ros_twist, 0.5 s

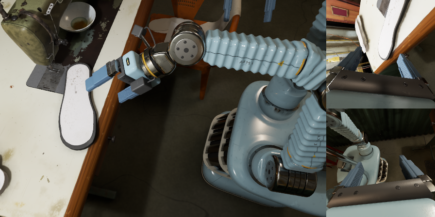R 341 -92 917, -23 70 -68, 97 24 -7, 94. L 609 213 875, 70 44 -56, -48 -30 -83, 94. Camera 406 412 1351, 12 -38 -92, -94 -33 1

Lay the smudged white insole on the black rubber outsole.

finished: true
